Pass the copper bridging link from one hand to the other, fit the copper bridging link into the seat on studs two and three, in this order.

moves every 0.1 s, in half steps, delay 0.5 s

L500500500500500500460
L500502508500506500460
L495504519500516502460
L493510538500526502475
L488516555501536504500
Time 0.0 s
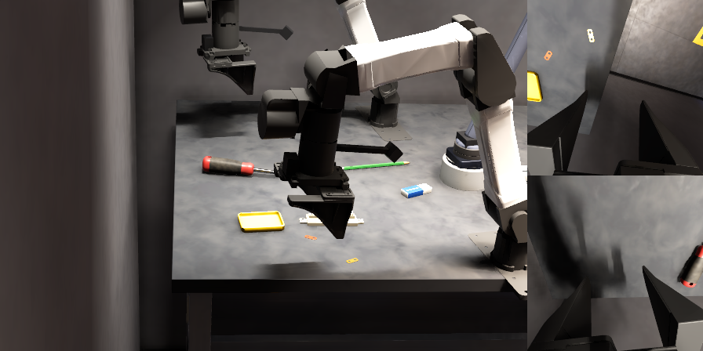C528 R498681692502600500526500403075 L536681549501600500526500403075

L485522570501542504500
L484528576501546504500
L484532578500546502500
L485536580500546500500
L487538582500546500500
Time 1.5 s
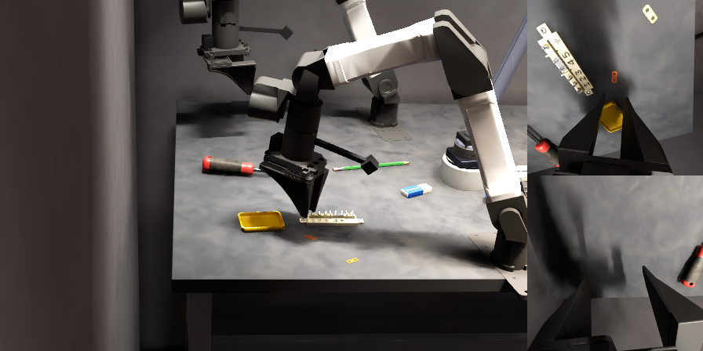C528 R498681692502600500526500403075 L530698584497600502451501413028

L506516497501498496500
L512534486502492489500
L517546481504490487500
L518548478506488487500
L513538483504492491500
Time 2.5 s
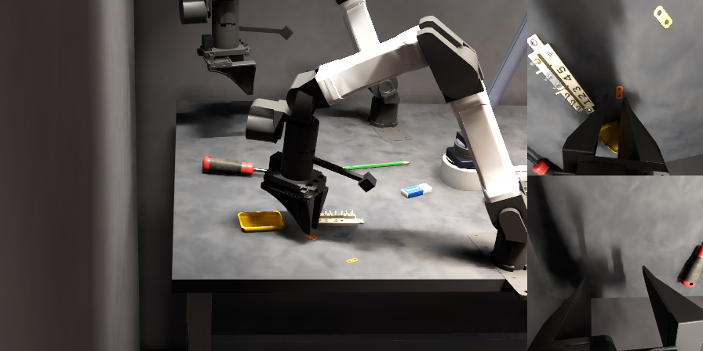C528 R498681692502600500526500403075 L532707582505600505454506412022

hold
L506538499501500494496
hold
hold
hold
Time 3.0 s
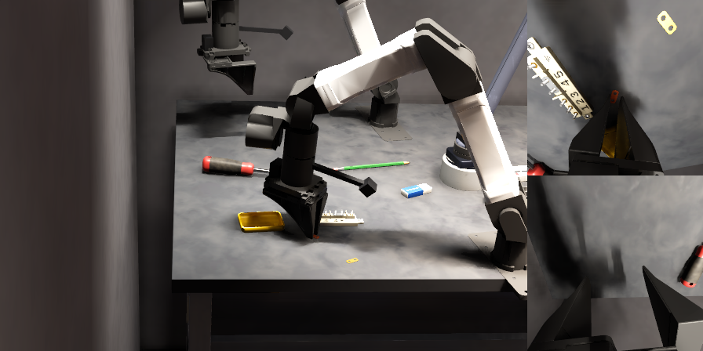C528 R498681692502600500526500403075 L532708582505600505454507411014

hold
hold
L506538501501500494497
hold
hold
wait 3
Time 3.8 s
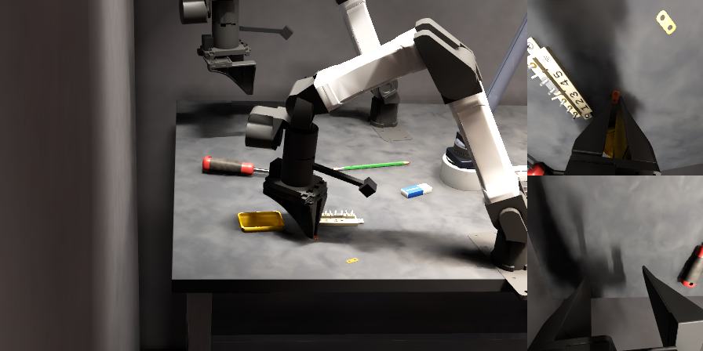C528 R498681692502600500526500403075 L532708582505600505454507411010

L502518498499500496500
L499498494498500498500
L495478497498500500500
L493464497498500502497
L489466498501500504500
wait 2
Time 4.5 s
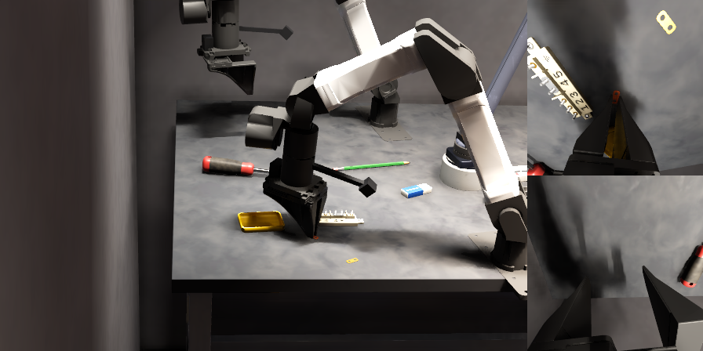C528 R498681692502600500526500403075 L532707582505600505454507411004

L496488499
hold
hold
hold
R500500500 L501510504500500498517
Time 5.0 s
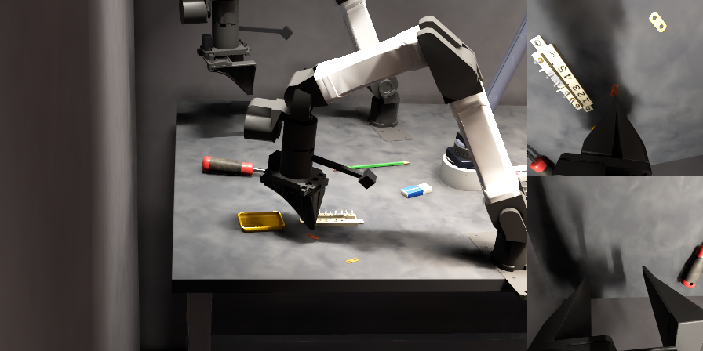C528 R498681692502600500526500403075 L532703582506600504454507411000

L501520508
L501524506
L501524506502500498500
L503524506
L505524505
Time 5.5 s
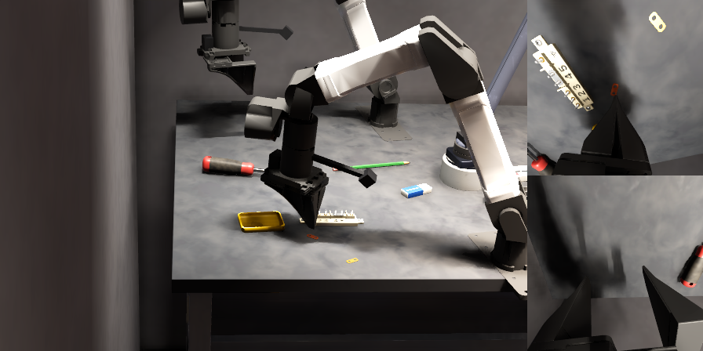C528 R498681692502600500526500403075 L532703582505600504454506411009

L507526505501500496500
L505528505
L505530505501500496497
hold
hold
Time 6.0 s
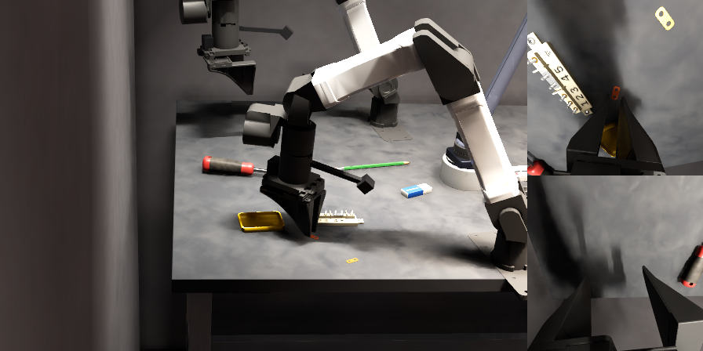C528 R498681692502600500526500403075 L532707583506600505454507411017

L505530505501500496497
hold
L505530505501500496497
hold
L505530505501500496497
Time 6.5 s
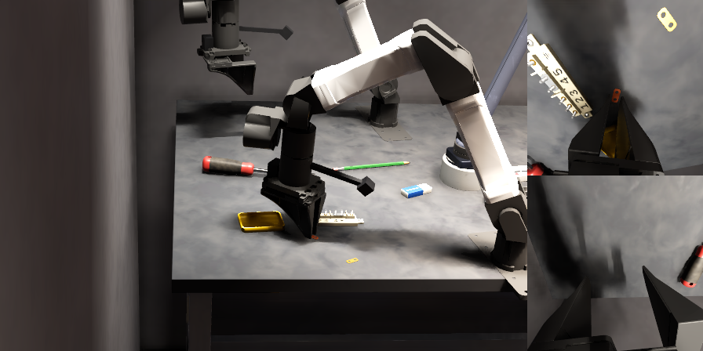C528 R498681692502600500526500403075 L532707583506600505454507411015

hold
L507532505501500494497
hold
hold
L508522478497514494500
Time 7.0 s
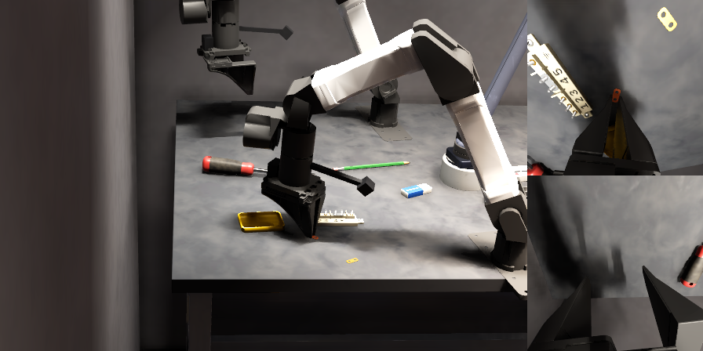C528 R498681692502600500526500403075 L532707583505600505454507411003

L509516453493528495500
L514514446495538495500
L514514446497538496500
L511512461497526496500
L511510471495514497500
hold
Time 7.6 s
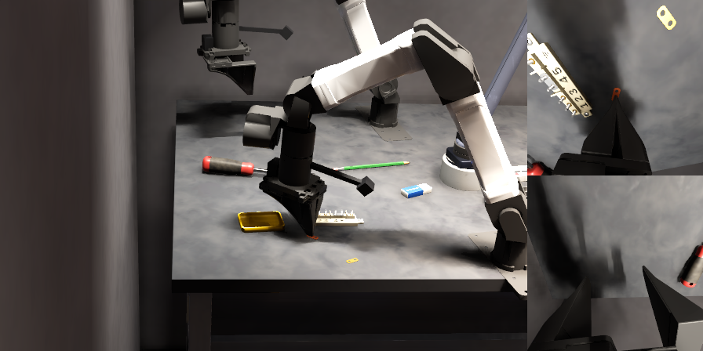C528 R498681692502600500526500403075 L531707581505600504451506413000

hold
L504496489498500498519
L497484496500498500500
L496482501500486500500
L494486503498474500500
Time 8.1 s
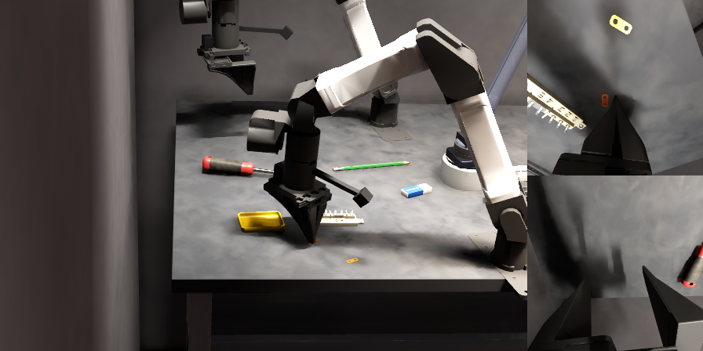C528 R498681692502600500526500403075 L532708576505600504434506425000

L497492505498464500500
L497498505498462498500
L499502506498460498500
L500504510497460496500
L502504512499460496500
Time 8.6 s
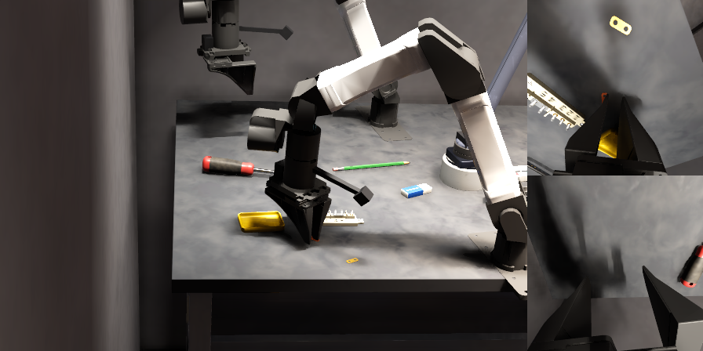C528 R498681692502600500526500403075 L532706577506600504437507423019

L502504510499462496500
L503508506500474498500
L503514504500486498500
L504524501
L506532499499496496500
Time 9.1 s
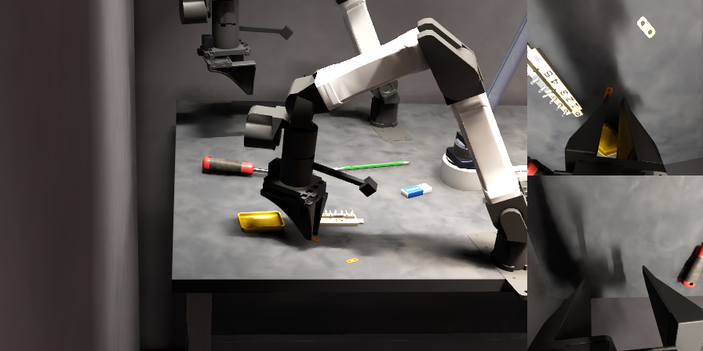C528 R498681692502600500526500403075 L532705579505600504461506408019

L506526499499498496500
L506524497499498496494
hold
hold
hold
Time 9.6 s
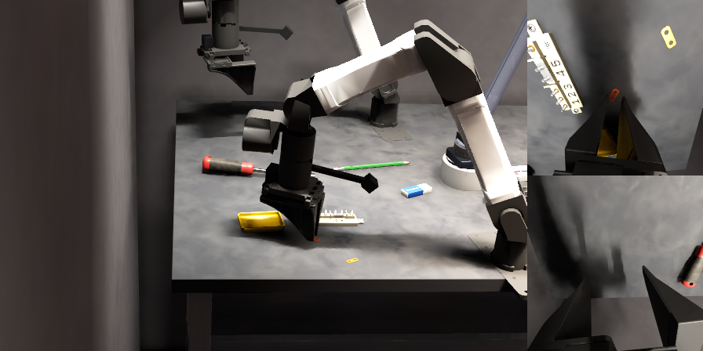C528 R498681692502600500526500403075 L532707580505600505474506404019

L506526499501498496496
hold
hold
L506526501
hold
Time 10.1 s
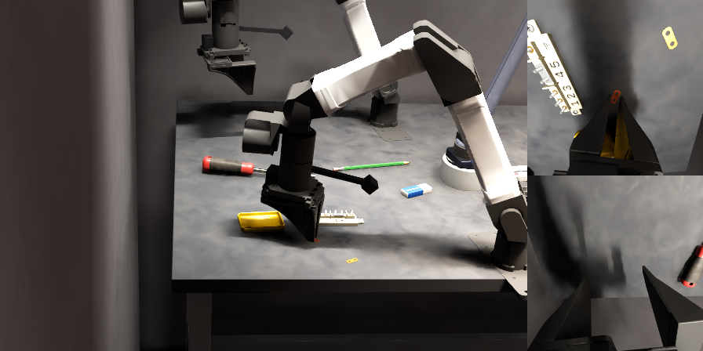C528 R498681692502600500526500403075 L532707580505600505474506404013

hold
L504520477495500497500
L504516458492504500500
L504516446494506499500
L501516441496510499500
L500516435498512500500
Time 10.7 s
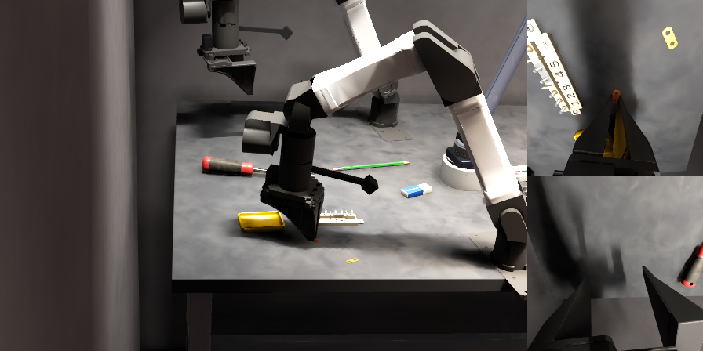C528 R498681692502600500526500403075 L532707580505600505474506404009

L498518433498518500500
L495518430498522500500
L491518420496530501500
L489518412492530501500
L491520420
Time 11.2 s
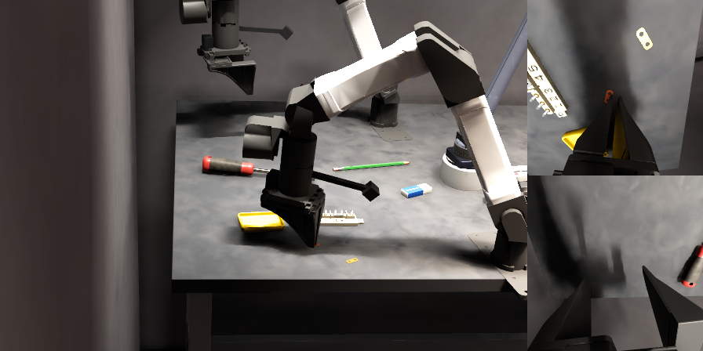C528 R498681692502600500526500403075 L531707572504600504470505405008

hold
hold
hold
L500500500500500500500
hold
